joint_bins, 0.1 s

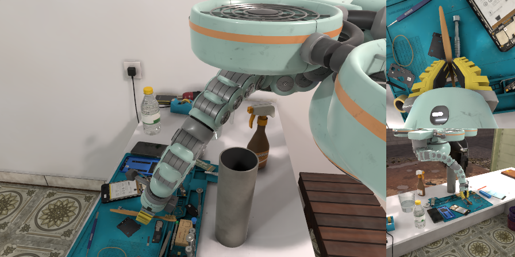R joints -56 34 -32 -12 -19 -13 -99, 259 484 49, 26 34 -90, 80 -60 0, 6. Torso joints 610. Camera -263 555 673, 77 -32 -55, -39 -92 -1

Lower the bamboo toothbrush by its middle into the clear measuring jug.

128 128 128 128 126 126 142 15 128
